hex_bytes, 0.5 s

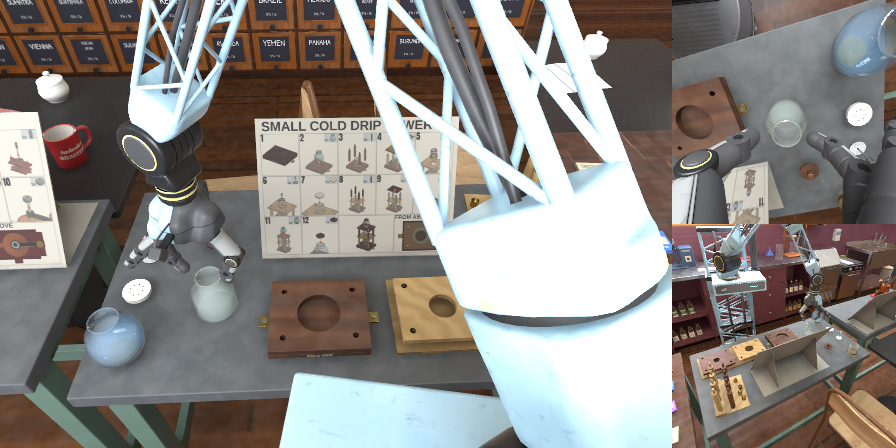R -234 628 508, 0 100 -1, -97 1 25, 62, tips 0 -44 176, 30 125 157, 0 41 178, -30 125 157. Camera 765, 0 71 70, 100 -1 0

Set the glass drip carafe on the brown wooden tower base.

7BD820874800800800979800800800800800800800800800800800800
